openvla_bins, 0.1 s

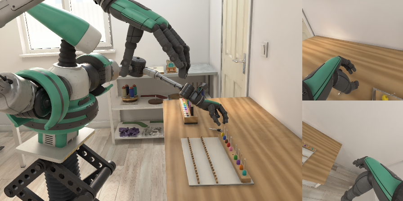R 3 -57 512, 5 96 28, 97 1 -24, 96, tips 15 -12 123, 21 106 124, 4 106 125, -13 107 122, -28 104 102. L 338 102 1278, 39 89 -23, -81 21 -55, 28, tips 15 -25 124, 24 -69 126, 6 -68 125, -10 -40 66, -22 -39 60. Base. Camera 522, -5 -96 -28

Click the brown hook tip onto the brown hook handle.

128 128 128 128 128 128 255 128 128 128 128 128 128 128 128 128 128 128 128 128 128 128 128 120 126 139 125 135 73 128 128 128 128 128 128 128 128 128 128 128 128 128 128 128 128 128 128
